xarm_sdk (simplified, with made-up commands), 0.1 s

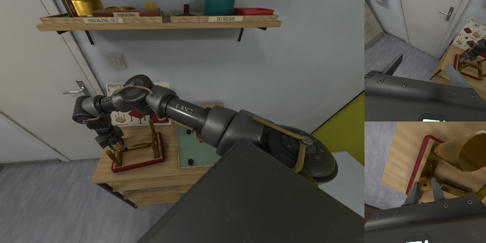R 614 -21 916, 0 1 -100, 15 -99 -1, 31. L 473 393 1266, 79 -17 -59, -27 -96 -9, 110. Base. Head -41 46. Camera 111 -52 1490, 52 -45 -72, -66 -76 0
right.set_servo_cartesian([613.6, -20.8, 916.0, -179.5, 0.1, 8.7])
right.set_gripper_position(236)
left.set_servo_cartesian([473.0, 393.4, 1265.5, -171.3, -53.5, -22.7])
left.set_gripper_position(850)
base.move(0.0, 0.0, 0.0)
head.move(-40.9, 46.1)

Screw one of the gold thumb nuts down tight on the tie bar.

right.set_servo_cartesian([613.8, -20.6, 910.8, -179.5, 0.1, 8.7])
right.set_gripper_position(1)
left.set_servo_cartesian([472.9, 393.4, 1265.5, -171.3, -53.5, -22.7])
base.move(-0.1, 0.0, 0.0)
